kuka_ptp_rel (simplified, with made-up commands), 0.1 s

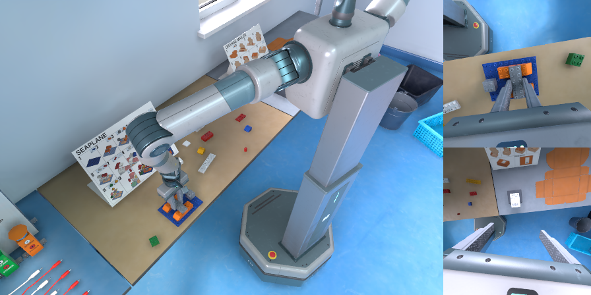R joints -4 124 8 123 121 -75 33, 414 -438 550, 0 0 -100, 0 -100 0, 128. L joints 44 89 -112 109 -130 28 58, 204 587 43, 0 0 -100, -24 97 0, 31. Torso joints 887. Base. Camera -468 846 1168, 54 -40 -74, -59 -80 0

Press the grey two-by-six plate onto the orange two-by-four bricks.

R: PTP_REL {A1 -0.09, A2 0.04, A3 0.05, A4 -0.04, A5 0.02, A6 0.02, A7 0.00}
L: PTP_REL {A1 -0.31, A2 -0.75, A3 -0.16, A4 -0.90, A5 -0.21, A6 -0.53, A7 0.38}
L: GRIP(20.4)
